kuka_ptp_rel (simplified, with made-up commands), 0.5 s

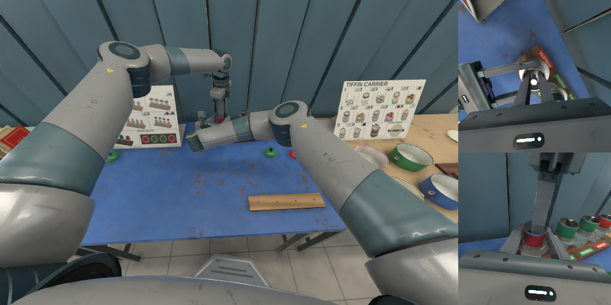R joints 84 -12 -117 73 19 -93 118, 779 121 125, 94 -23 -24, -24 -97 0, 57. L joints 100 12 -114 55 111 -78 114, 774 119 130, 0 0 -100, 97 -26 0, 19. Torso joints 679. Base. Head 7 49. Camera 135 10 601, 65 8 -76, 12 -99 0

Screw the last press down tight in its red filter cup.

R: GRIP(48.8)
L: PTP_REL {A1 1.34, A2 -0.60, A3 -3.90, A4 0.43, A5 3.21, A6 2.37, A7 37.54}
L: GRIP(0.0)
